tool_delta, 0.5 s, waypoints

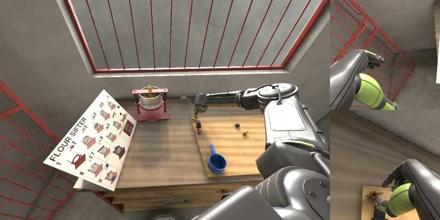R 215 580 594, -1 100 0, 39 0 92, 14, tips 15 26 124, 16 67 125, 6 44 75, -10 40 66, -21 39 60. L -462 223 87, 0 100 1, 58 1 -81, 96, tips 15 12 123, 21 -106 124, 4 -106 125, -13 -107 122, -28 -104 102. Base. Head -25 42. Camera 639, 0 67 74, 100 0 0

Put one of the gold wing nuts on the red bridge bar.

R501499534501500488501i500501500m500500500r500500500l500500500 L500500500 B500500500
